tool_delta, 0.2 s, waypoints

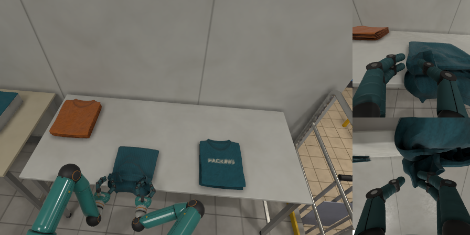R -126 1261 602, 8 14 99, -100 1 8, 26, tips 0 -22 146, 12 21 146, -12 21 147. L -352 1261 623, 9 15 98, 100 0 -9, 25, tips 0 22 145, 12 -21 147, -12 -21 147. Base. Camera 1332, 3 74 67, 100 -4 0

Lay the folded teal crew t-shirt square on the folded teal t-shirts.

R500501487500501500499t500500500i500500500m500500500 L499499487500499500499t500500500i500500500m500500500 B500500500
